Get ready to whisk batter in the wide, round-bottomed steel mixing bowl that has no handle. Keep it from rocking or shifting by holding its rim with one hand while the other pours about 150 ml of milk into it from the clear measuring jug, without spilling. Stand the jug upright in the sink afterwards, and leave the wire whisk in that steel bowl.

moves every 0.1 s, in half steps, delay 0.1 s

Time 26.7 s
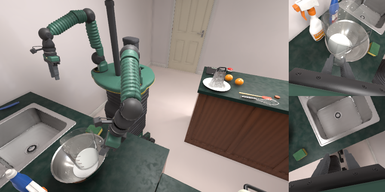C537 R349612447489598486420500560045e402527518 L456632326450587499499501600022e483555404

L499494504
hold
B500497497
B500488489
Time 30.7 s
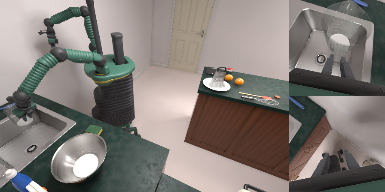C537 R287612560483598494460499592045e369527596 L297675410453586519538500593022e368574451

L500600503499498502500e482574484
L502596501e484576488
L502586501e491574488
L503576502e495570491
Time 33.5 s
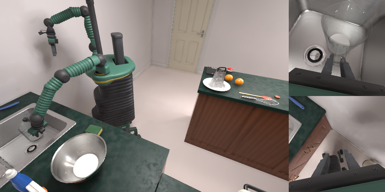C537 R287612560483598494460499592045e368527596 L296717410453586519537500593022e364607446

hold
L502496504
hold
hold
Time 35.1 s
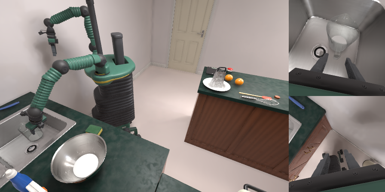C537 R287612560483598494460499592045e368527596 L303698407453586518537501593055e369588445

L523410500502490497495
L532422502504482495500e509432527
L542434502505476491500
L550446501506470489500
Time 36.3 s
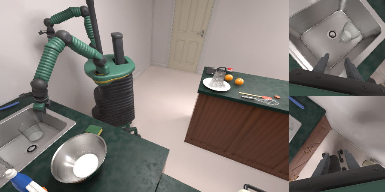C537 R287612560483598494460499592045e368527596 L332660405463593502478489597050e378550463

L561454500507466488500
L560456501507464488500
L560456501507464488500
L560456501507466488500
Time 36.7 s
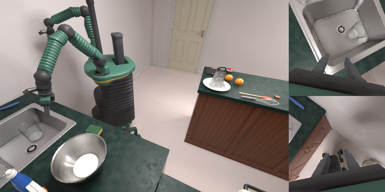C537 R287612560483598494460499592045e368527596 L345651405471596498452488587050e381543470

L560456501506466489500
L560456501506464489500
L560456501507464488500
L559456503507466488500
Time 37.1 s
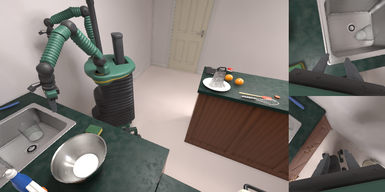C537 R287612560483598494460499592045e368527596 L358642405479598496430488571050e384539476

L560456501505466487500
L560454501505466487500
L562454502507466488500
L560456504506466489500
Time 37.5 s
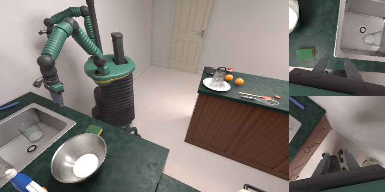C537 R287612560483598494460499592045e368527596 L370633404490599496413493550050e386537480

L556458503506466489500
L548464504505472491500e494502501
L538472504503478492500
L523480503504486495500
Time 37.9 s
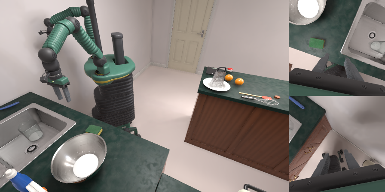C537 R287612560483598494460499592045e368527596 L382625404497600498404498527050e387536481

L515486504502492497500
L509492502501496498500
hold
hold
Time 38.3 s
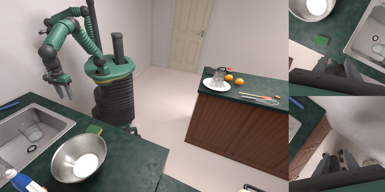C537 R287612560483598494460499592045e368527596 L386622404500600500402500520050e387536481

hold
hold
hold
L500498503
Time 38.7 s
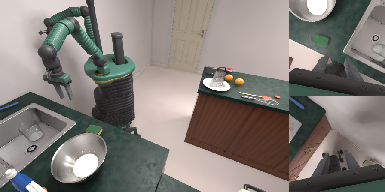C537 R287612560483598494460499592045e368527596 L386623404500600500402500520050e387536481

hold
hold
hold
B499502502
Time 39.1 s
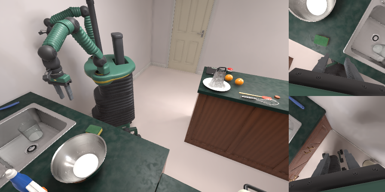C537 R287612560483598494460499592045e368527596 L386623404500600500402500520050e386536481

B498506507
B496513515
B494519522
B492526529
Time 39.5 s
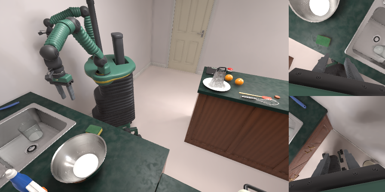C537 R288613557484598493458500591045e369527593 L390622403500600500402500517050e390536478

B490532536
B487537542
L508502493 B485541548
B484546554
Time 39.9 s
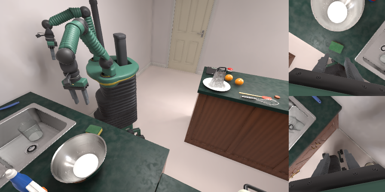C537 R299613533485598491449499586045e376527578 L417623391500600500400500507050e409536466

B482550560
B480554564
B478558568
B477561572
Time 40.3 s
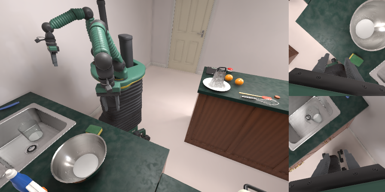C537 R322613498487598489434499575045e389527556 L464623380500600500401500489050e442536452

B476563574
B476564576
B475566578
B474566579
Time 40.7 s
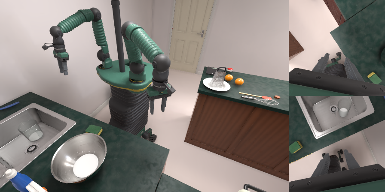C537 R361612460489598486419499558045e412527533 L526623377500600500406500466050e487536443

B474566579
B475566578
B476565576
B476563574
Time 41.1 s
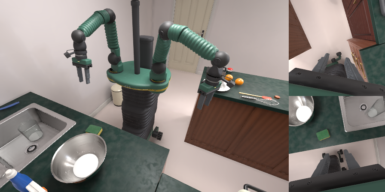C537 R410612431493598484407499537045e442527514 L590623391500600500417500444050e536536445

B477561572
B478558569
B480555565
B481551560
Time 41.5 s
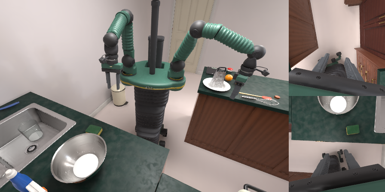C537 R460612415496598483401499515045e472527503 L644623416499600500431500427050e580536458

B483547555
B485542550
B487537543
B489532537
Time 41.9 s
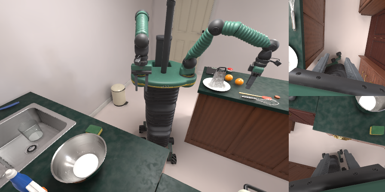C537 R500612412499598482400499498045e497527500 L682623444499600500445499417050e610536474

B492526530
B494520523
B496514516
B497507509
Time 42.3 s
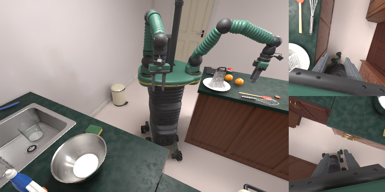C537 R523612412501598482401499488045e511527500 L700623462499600500453499412050e626536485

hold
hold
hold
hold
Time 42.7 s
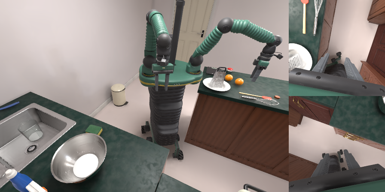C537 R525612413501598482401499487045e513527500 L702623465500600500455500411050e628536487

hold
hold
hold
hold
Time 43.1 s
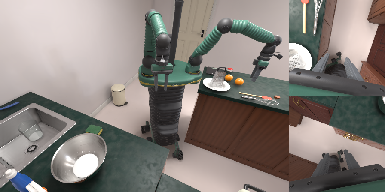C537 R525612412502598482401499487045e513527500 L702623465500600500455500411050e629536486

hold
hold
L516512512
L536530526
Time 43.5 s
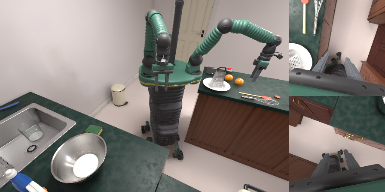C537 R525612413501598482401499487045e513527500 L702623465500600500455500411050e629536486

L549542531
L555546533
L563552539
L568556543
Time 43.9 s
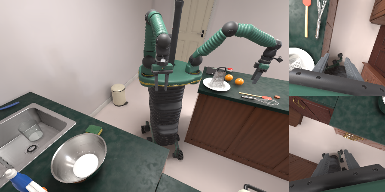C537 R525612412502598482401499487045e513527500 L712631471499600500455500411050e638541483

L571560543500498497500
L571560543
L572558544
L570558544
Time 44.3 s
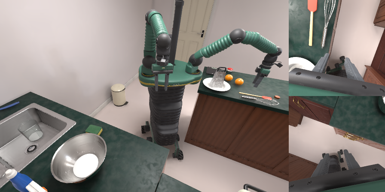C537 R525612413502598482401499487045e513527500 L727645479499600500455500411050e653552482

L565554541
L558548536
L548540530
L537530524
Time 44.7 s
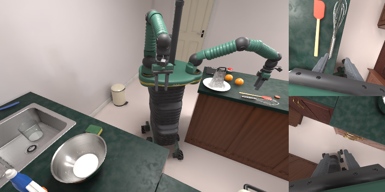C537 R526612413502598482401499487045e513527500 L742657488499600500455500411050e667565486

L525518517
L514508511
L506502505
hold
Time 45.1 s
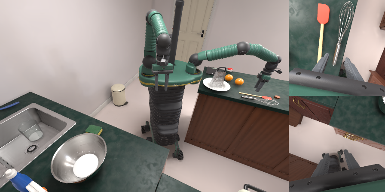C537 R526612413502598482401499487045e513527500 L748663492500600500455500411050e673572489

hold
hold
L498516499
L501538496
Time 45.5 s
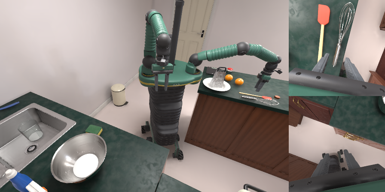C537 R525612412502598482401499487045e513527500 L749663492500600500455500411050e673573489

L503556492
L503562492
L502562497
L500558500
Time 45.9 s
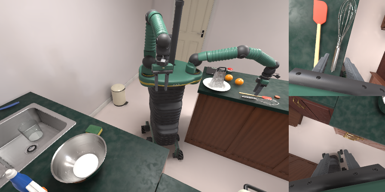C537 R525612413502598482401499487045e513527500 L750675490500600500455500411050e676579488

L499548502
L497540500e508532496
L497530500e508528496
L497522500e506520499
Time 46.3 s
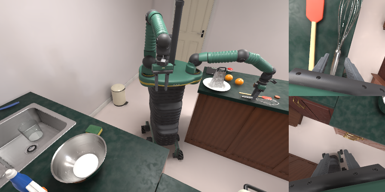C537 R525612413502598482401499487045e513527500 L750686490500600500455500410050e678586488

L498514503e504514501
L498506503
hold
hold
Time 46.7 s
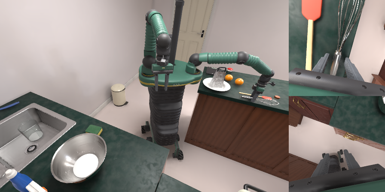C537 R525612412502598482401499487045e513527500 L750690490500600500455500411050e678589488

L497496500500502500460
L497496500500502500460
L498498503500500500460
L498496503500498500464
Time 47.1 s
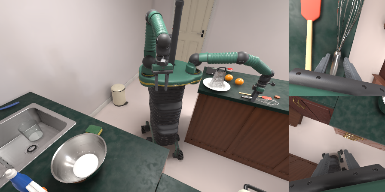C537 R525612412502598482401499487045e513527500 L750691489500600500455500411036e679589488

hold
hold
hold
hold
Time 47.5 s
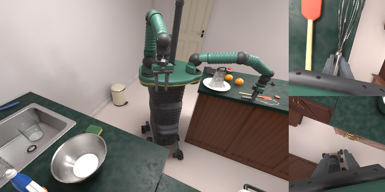C537 R525612413501598482401499487045e513527500 L750691490500600500455500411019e679589488

hold
hold
hold
hold
